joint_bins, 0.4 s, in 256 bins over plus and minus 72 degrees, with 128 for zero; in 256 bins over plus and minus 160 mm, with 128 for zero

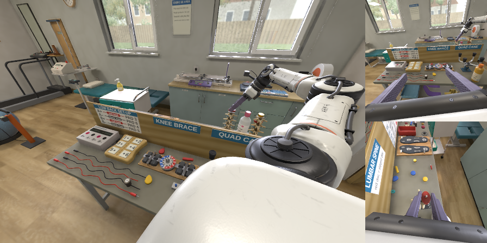R joints 73 114 -80 54 -55 75 -62, 211 -804 244, 50 -1 -87, -2 -100 0, 30. L joints 19 28 0 132 -95 81 -19, 403 69 322, 30 -89 -35, -94 -34 6, 128. Torso joints 388. Base. Head -58 34. Camera 117 -75 596, 44 -70 -56, -85 -53 0

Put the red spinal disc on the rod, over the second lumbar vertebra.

131 128 125 128 128 127 127 85 128 128 128 128 128 128 128 255 128 128 128 128 128 128
